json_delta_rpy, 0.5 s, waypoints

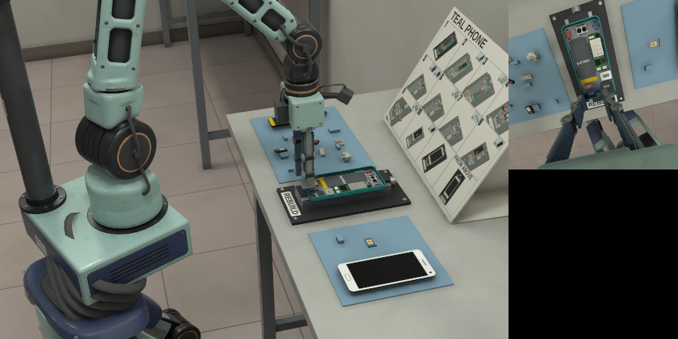R 363 -114 65, 2 -1 -100, -42 -91 0, 37. Base. Camera -418 -1050 862, 48 69 -54, 80 -60 -5

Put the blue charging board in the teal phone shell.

{"arm": {"position": {"x": 0.2, "y": -1.7, "z": -4.4}, "rotation": {"roll": 0.0, "pitch": 0.0, "yaw": 0.5}, "grip": 0.25}, "base": {"forward": 0.1, "left": -0.1, "turn_left": 0.0}}
